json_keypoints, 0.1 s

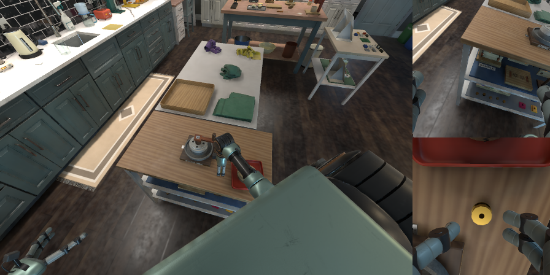R 424 -303 59, 0 0 -100, -85 52 0, 49, tips 0 -34 145, 12 33 147, -12 33 147. L 431 367 180, 65 -57 -50, -56 -81 18, 126, tips 0 75 145, 12 -74 147, -12 -74 147. Base. Head -30 52. Camera 117 -36 841, 53 -31 -79, -50 -87 0
{"right": {"points": [424.3, -302.7, 179.0, 453.8, -320.7, 59.0, 394.8, -284.4, 59.1], "thumb": [0.0, -33.6, 145.1], "index": [11.5, 32.8, 146.8], "middle": [-11.5, 32.8, 146.9]}, "left": {"points": [352.3, 435.4, 239.3, 389.5, 308.1, 192.9, 472.0, 425.8, 166.4], "thumb": [0.0, 75.2, 145.4], "index": [11.5, -74.1, 146.5], "middle": [-11.5, -74.1, 146.5]}, "base": [0.0, 0.0, 0.000], "head": [-0.524, 0.908]}

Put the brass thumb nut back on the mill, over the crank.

{"right": {"points": [424.8, -303.1, 164.6, 450.1, -318.5, 44.6, 399.4, -287.3, 44.7], "thumb": [0.0, -29.6, 146.1], "index": [11.5, 27.9, 146.8], "middle": [-11.5, 26.9, 146.9]}, "left": {"points": [352.6, 435.5, 239.1, 389.8, 308.3, 192.6, 472.3, 425.9, 166.2]}, "base": [0.0, -0.1, 0.000]}
